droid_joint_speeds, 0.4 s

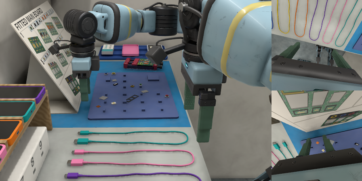R joints 122 9 -82 52 84 -97 43, 655 -96 49, 0 -1 -100, -1 -100 1, 40. L joints 137 54 -83 124 109 -101 72, 404 226 142, 0 0 -100, 0 -100 0, 110. Torso joints 339. Base. Camera 537 722 426, -3 -91 -41, -100 4 0

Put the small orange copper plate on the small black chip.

[0.00, 0.18, 0.02, 0.47, -0.11, -0.01, 1.27, 0.91, 0.00, 0.00, 0.00, 0.00, 0.00, 0.00, 0.00, 0.00, 0.001, 0.000, 0.000, 0.000]
